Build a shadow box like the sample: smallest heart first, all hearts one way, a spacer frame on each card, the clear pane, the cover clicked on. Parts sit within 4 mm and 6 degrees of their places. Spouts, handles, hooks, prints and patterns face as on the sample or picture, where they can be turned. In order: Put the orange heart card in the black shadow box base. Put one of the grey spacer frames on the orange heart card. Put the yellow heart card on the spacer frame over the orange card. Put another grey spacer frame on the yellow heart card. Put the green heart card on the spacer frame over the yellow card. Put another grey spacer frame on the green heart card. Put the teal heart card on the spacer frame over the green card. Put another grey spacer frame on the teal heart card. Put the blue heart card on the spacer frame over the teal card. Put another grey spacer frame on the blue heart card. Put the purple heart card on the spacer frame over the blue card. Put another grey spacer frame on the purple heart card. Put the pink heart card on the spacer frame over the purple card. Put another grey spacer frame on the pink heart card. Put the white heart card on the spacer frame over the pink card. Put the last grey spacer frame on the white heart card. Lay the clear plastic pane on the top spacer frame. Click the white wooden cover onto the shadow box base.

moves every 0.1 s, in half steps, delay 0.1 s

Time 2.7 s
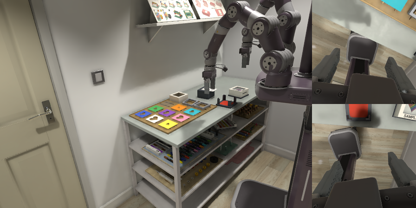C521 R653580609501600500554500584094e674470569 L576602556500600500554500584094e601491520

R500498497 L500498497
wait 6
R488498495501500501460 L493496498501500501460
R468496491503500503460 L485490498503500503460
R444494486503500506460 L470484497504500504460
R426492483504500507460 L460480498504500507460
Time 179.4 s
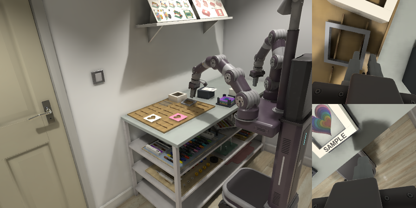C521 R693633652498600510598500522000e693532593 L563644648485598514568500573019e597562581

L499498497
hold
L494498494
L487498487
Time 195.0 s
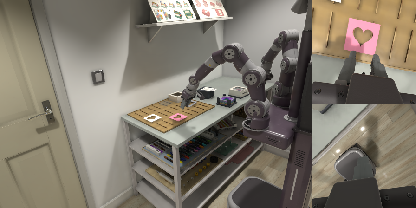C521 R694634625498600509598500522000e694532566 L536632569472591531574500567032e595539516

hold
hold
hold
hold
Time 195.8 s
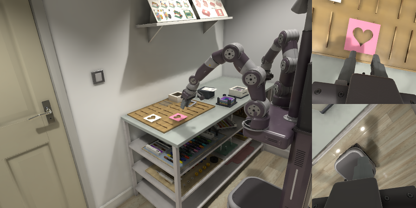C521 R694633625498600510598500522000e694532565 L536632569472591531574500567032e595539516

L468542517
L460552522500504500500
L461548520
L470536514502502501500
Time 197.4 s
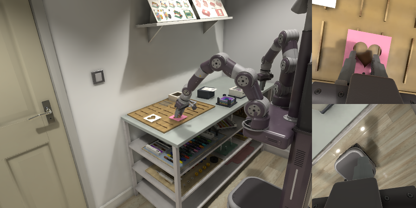C521 R694633625498600510598500522000e694532565 L525651575473591532576500565032e582551525

L507504504
L512500507
L514498509
L514498509
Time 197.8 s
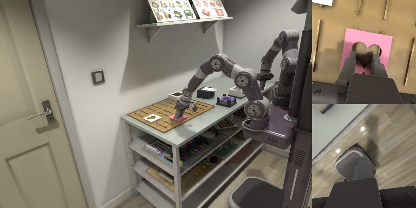C521 R694633625498600510598500522000e694532565 L526652576472591532576501565032e582552526

L507492507
L500486507
L492486516
L487490525
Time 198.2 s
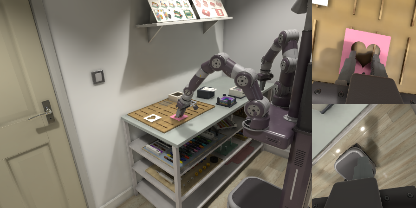C521 R694633625498600510598500522000e694532565 L528651578472591532576501565032e583551527

L488494523
L492496516
hold
hold
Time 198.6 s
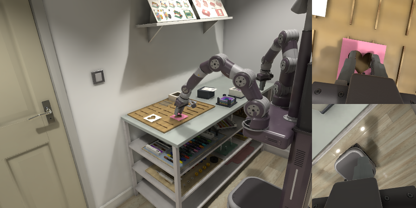C521 R694633625498600510598500522000e694532565 L525650582472591531576501565032e582553529

hold
L500504500
L499508502503500499500
L500510500
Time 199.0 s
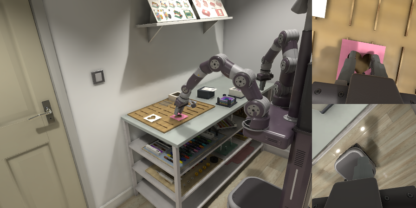C521 R694633625498600510598500522000e694532565 L525650583472591532576501565032e581553530

L501508498
L504506500
L505502503
L503502502
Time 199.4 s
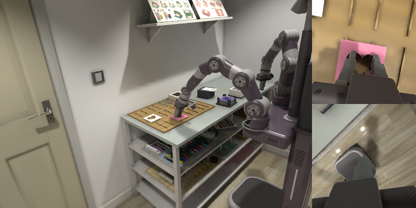C521 R694633625498600510598500522000e694532565 L525652583472590533576500565032e581555530

L503502499
L501502498
hold
hold
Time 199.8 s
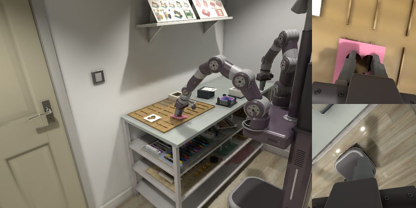C521 R694633625498600510598500522000e694532565 L526653584472590533576500565032e581555531

L501500498500500500510
hold
hold
hold
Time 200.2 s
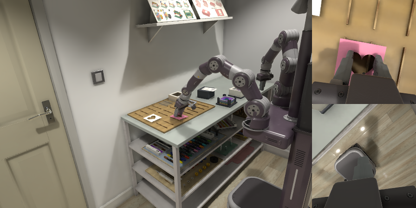C521 R694633625498600510598500522000e694532565 L526653584472590533576499565042e581555531

hold
hold
hold
hold
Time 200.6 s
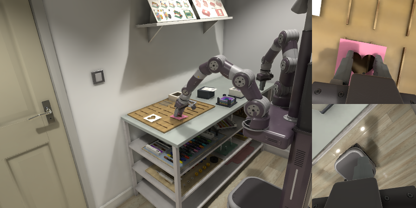C521 R694633625498600510598500522000e694532565 L526653584472590533576500565042e581555531

L498500499500502500491
L497498498
hold
hold
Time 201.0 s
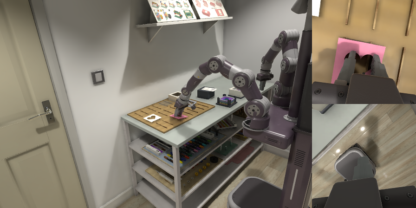C521 R694633625498600510598500522000e694532565 L525653584473590533576499565033e580555530

hold
hold
hold
hold
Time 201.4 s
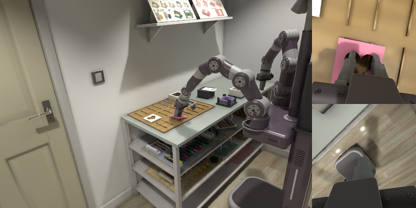C521 R694633625498600510598500522000e694532565 L525653584473590533576499565033e580555530

hold
hold
L499492497
L500484496
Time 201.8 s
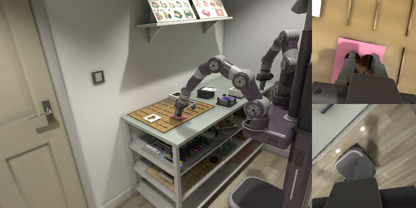C521 R694633625498600510598500522000e694532565 L525653584473590533576499565033e580555530

L505482489
L509486482
L512492477500498500500
L512496477
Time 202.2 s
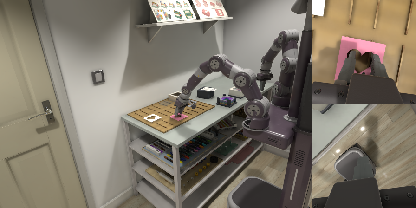C521 R694633625498600510598500522000e694532565 L526650582473590533576499565033e582553529

L509496482
L507498485
hold
hold
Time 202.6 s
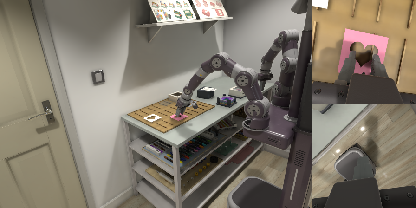C521 R694633625498600510598500522000e694532565 L528650578472590533576499565033e583551526

hold
hold
hold
L497502498497504501500
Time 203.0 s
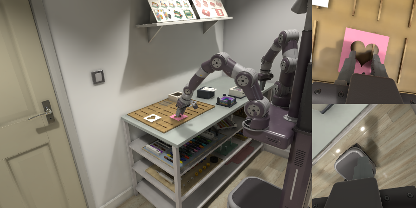C521 R694633625498600510598500522000e694532565 L528650578473590533576499565033e583551526

L495506497497506501500
L495510497
L498508499
L504504500
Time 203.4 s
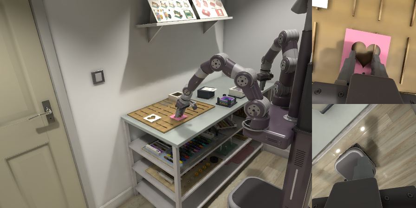C521 R694633625498600510598500522000e694532565 L527652578473591532577500563033e582552527

L510500504
L511500505
L508498505
L504492505
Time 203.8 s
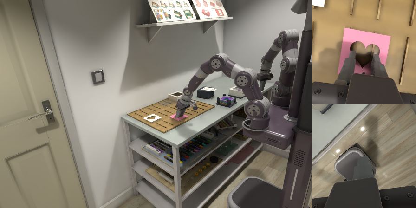C521 R694633625498600510598500522000e694532565 L528652579473591532577500563033e582552528

L498486506
L489486514
L484490521
L484494521
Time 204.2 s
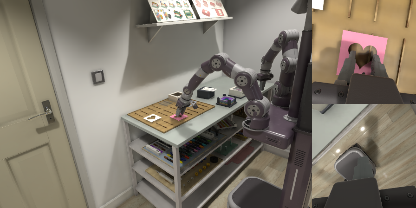C521 R694633625498600510598500522000e694532565 L528650580473591532577501563033e583552528

L489496514
hold
L500498500
hold
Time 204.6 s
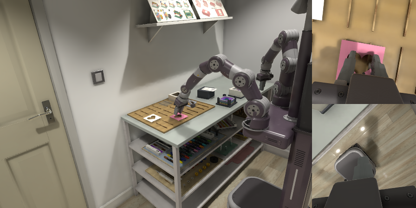C521 R694633625498600510598500522000e694532565 L525650584473591532577501563033e581554530

hold
hold
L501506498
L499514497
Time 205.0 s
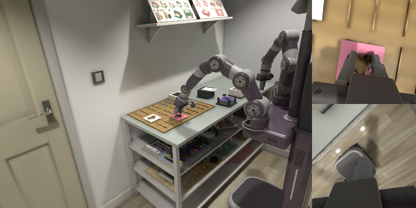C521 R694633625498600510598500522000e694532565 L525650584473591532577501563033e581554530

L499516497
L498512499
hold
hold
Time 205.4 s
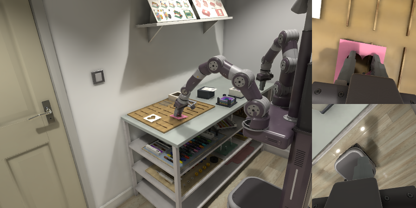C521 R694633625498600510598500522000e694532565 L525653584473591532577500563033e580555531

L501500498
hold
L501500498502500501500
L501500498505500503500
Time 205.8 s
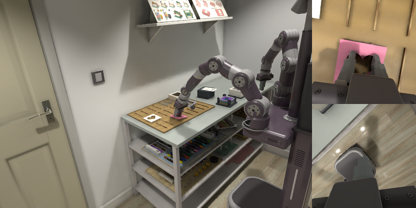C521 R694633625498600510598500522000e694532565 L525653584473591532577500563033e580555531

L501498498507500507500
L502496497507500507500
L502496497509500508500
L500498496507500507500
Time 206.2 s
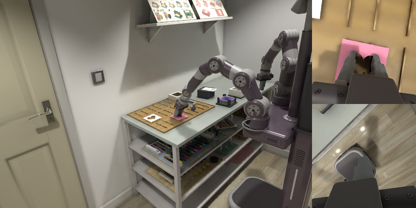C521 R694633625498600510598500522000e694532565 L525653584470588536577500563033e581555530

L499498494
L500496496503500502500
hold
hold
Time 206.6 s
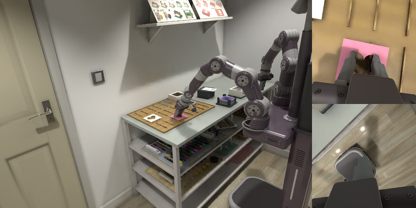C521 R694633625498600510598500522000e694532565 L525653583467586539577501563033e582555528

hold
L501500498498500499510
hold
L499498497500500500500
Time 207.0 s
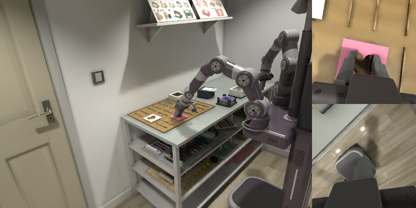C521 R694633625498600510598500522000e694532565 L525653583467586539577500563041e582555528

hold
hold
hold
hold
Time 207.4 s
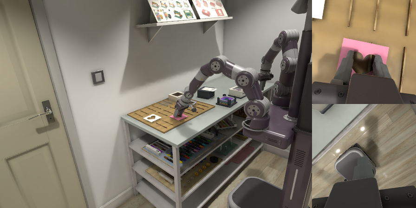C521 R694633625498600510598500522000e694532565 L525653583467586539577500563041e582555528

hold
L499498497
hold
hold
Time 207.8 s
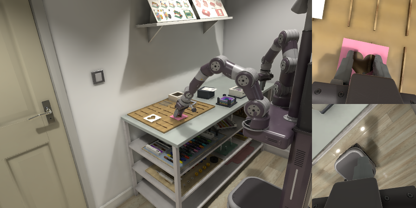C521 R694633625498600510598500522000e694532565 L525653583467586539578500563041e582555528

L499486497
L503476499
L521470508498500499500
L543470518498498496500
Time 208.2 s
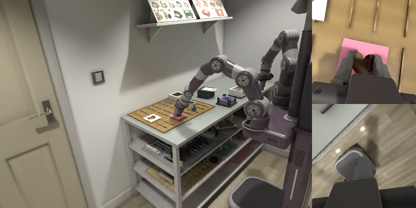C521 R694633625498600510598500522000e694532565 L525650583467586539577500563041e583552528

L570472532496498495500
L588478541494498494500
L597482545492498495500
L600484544494498494500
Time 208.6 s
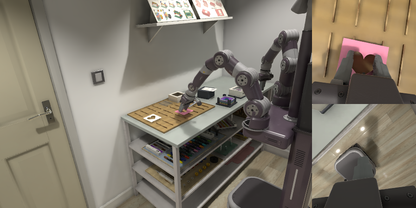C521 R694633625498600510598500522000e694532565 L537645589469588536577500564041e589548530

L600484544496498495500
L602486545498498496500
L602486545498496496500
L600486544
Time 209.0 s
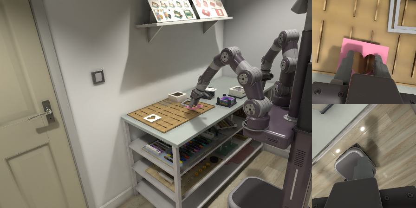C521 R694633625498600510598500522000e694532565 L557642598471590532575501566041e600545534

L600484544499498497500
L600484544501498498500
L600486544502498501500
L600488544502498501500
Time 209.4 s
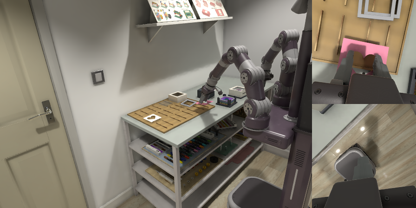C521 R694633625498600510598500522000e694532565 L578639608471590531574501568041e610545537

L600490544503498502500
L600490544504498500500
L598492543505498503500
L597492542507498504500
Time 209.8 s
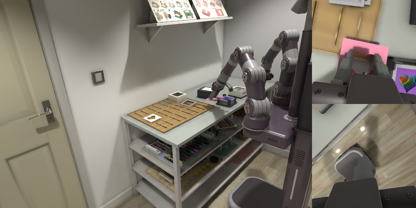C521 R694633625498600510598500522000e694532565 L598637618468589532572501569041e620547542

L585496537507498504500
L571498530505498503500
L551498520505500503500
L536498514
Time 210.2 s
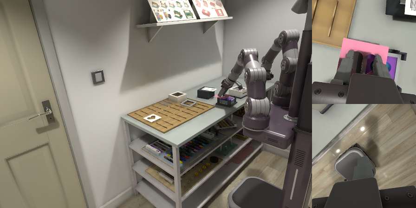C521 R694633625498600510598500522000e694532565 L618636626464587535571501571041e631552547

L522498509503500502500
L513498506
L508498503
hold
